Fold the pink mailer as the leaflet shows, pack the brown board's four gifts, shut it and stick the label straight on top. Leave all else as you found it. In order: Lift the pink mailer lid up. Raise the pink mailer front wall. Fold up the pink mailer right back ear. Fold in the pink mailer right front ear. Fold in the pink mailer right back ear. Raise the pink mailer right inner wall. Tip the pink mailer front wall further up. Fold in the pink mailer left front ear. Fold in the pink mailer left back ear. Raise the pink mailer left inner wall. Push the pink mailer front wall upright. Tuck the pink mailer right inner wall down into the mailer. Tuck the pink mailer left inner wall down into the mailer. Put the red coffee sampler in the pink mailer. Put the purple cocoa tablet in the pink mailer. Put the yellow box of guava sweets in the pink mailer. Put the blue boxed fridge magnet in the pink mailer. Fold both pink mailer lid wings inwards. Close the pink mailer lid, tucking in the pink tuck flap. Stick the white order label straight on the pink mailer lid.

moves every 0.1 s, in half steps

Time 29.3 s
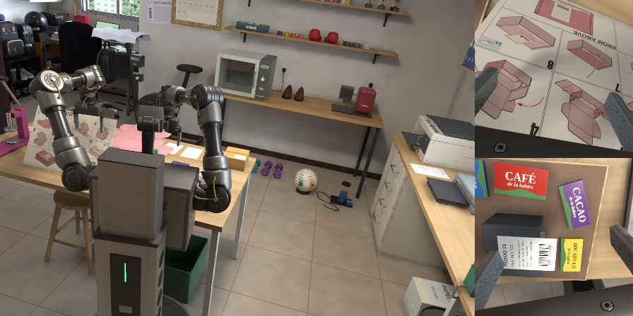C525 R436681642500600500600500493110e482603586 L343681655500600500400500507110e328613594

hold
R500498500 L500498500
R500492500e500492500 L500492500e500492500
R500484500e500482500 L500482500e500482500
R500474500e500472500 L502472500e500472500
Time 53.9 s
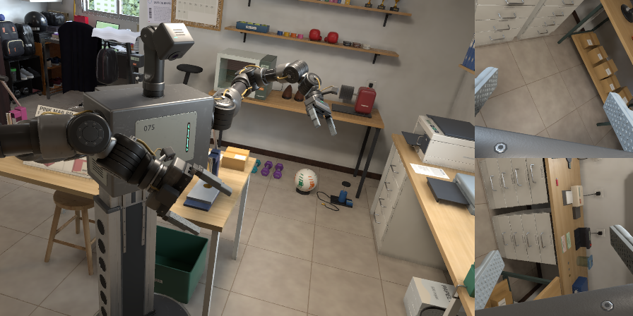C525 R503613410588547499547412500110e386577381 L597616570528558423426462444110e521595651

R502500502 L501500504 B500500534
B500500543
B500500551
R500500502 L498500502 B500500559
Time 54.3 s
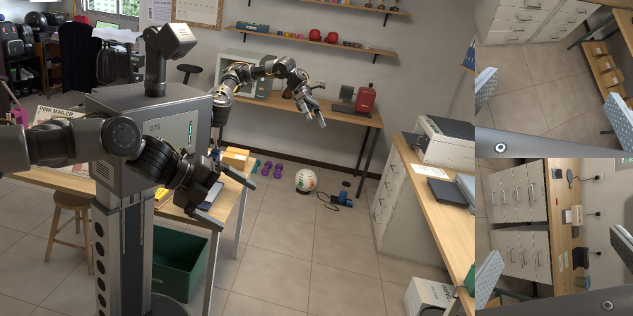C525 R517613419588547510547412505110e405577376 L591616590537558427434462436110e506595660

B500500565
R500498502 B500500570
B500500576
B500500579
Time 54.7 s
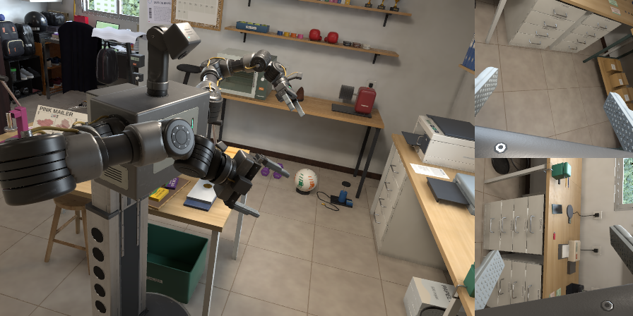C525 R537613437584547528545412515110e436577373 L574616620551558436448462424110e477595671

L498500502 B500500582
R500500500 B500500583
B500500584
B500500583
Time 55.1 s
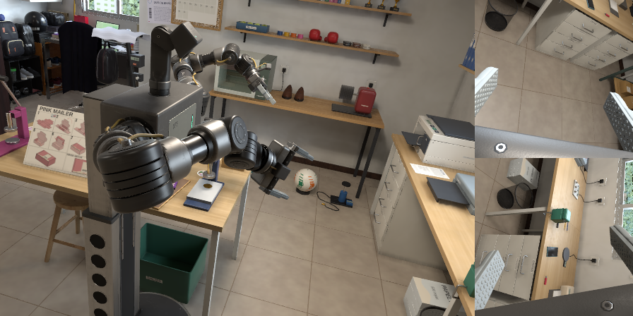C525 R556613465575547547540412525110e474577377 L548616651565557450468461413110e441595677

B500500581
B500500579
B500500575
B500500570
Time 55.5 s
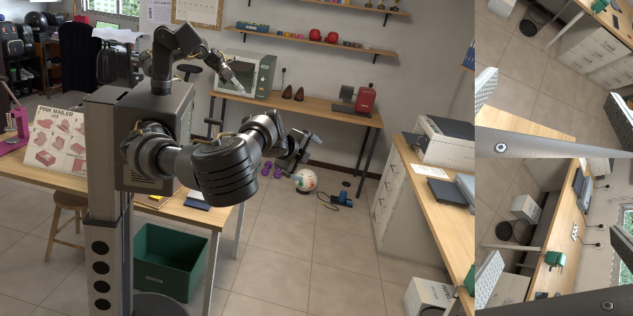C525 R568613494562547563533412534110e508577390 L516616673575557467489461408110e406595673

B500500563
L502500498 B500500557
R500500498 B500500549
B500500541
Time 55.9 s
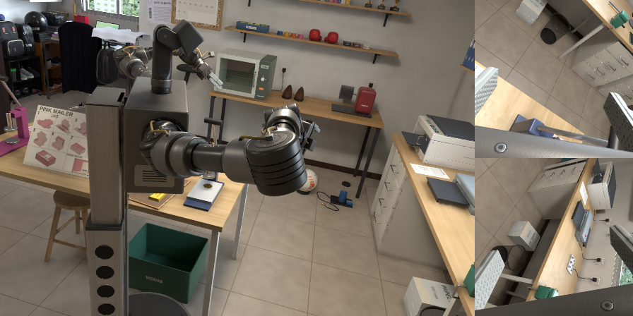C525 R571613517550547573527412539110e530577404 L490616684579557480505461408110e382595666

R500500498 L502498498 B500500532
R499500496 B500500523
B500500513
L504500499 B499500503
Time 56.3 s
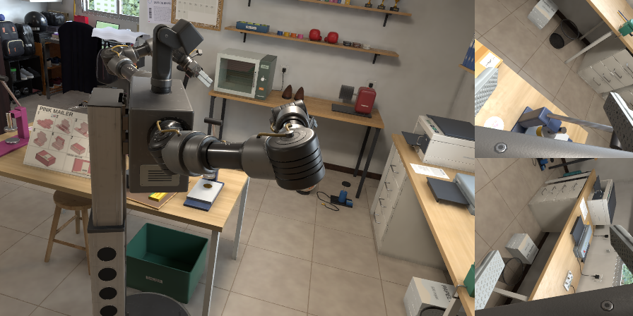C525 R572613526545547576524412541110e539577411 L479616688581557486512461408110e372595662

B496500492
R500500498 B491500481
B485500469
R495498495 L497498496 B479501459
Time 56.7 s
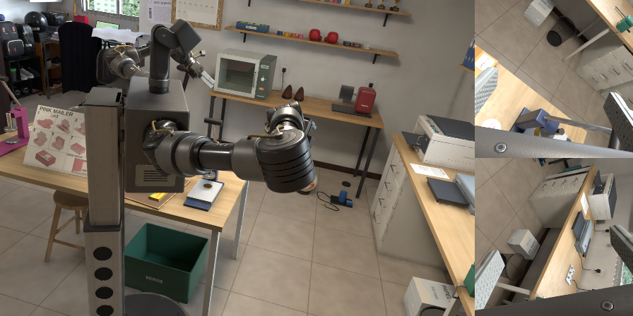C525 R569613519548547574526412540110e530577405 L484616685580558482507461408110e375595664

B474501449
L497498496 B470502442
R498498498 L500498498 B465502434
B462502428
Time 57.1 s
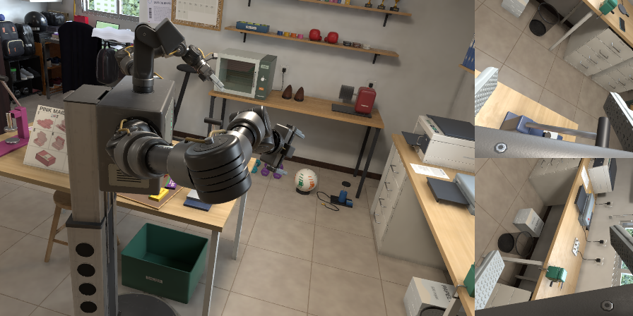C525 R553613494560547565532412535110e495577389 L497616672576558469492461408110e387595671

R496498499 B460503425
B459503420
L500500500 B458503419
B457503420
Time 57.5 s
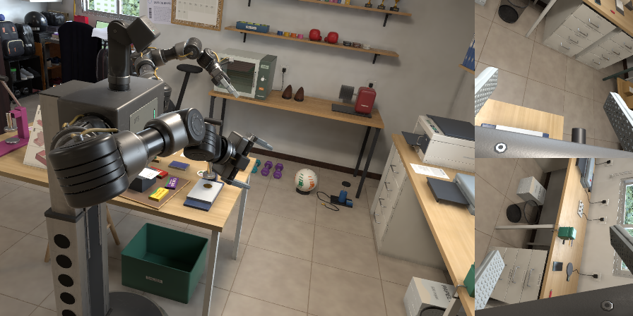C525 R524613466573547549539412526110e444577377 L512615652567558453471462412110e404595676

B458503420
B459503422
B461503426
B464503433
